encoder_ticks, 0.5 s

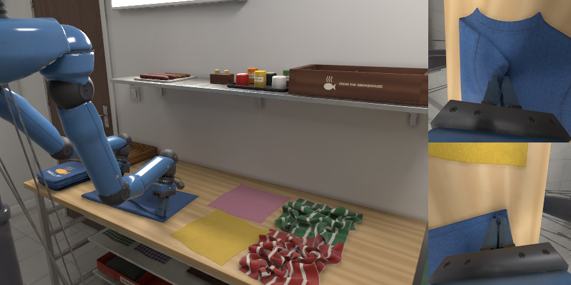R joints -6 12 86 1 -113 -85, 448 -171 30, -27 -1 -96, -96 -3 27, 7. L joints -4 30 58 2 -108 -84, 526 179 30, -36 -1 -93, 93 2 -36, 12. Torso joints 743. Base. Camera -499 -1032 724, 80 51 -30, 53 -85 -2
1979,2183,3023,2064,761,1079,7,2005,2385,2705,2072,816,1087,12,743,0,0,2048

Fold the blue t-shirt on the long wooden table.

1978,2182,3028,2061,794,1078,28,2003,2357,2766,2064,858,1088,27,743,0,0,2048
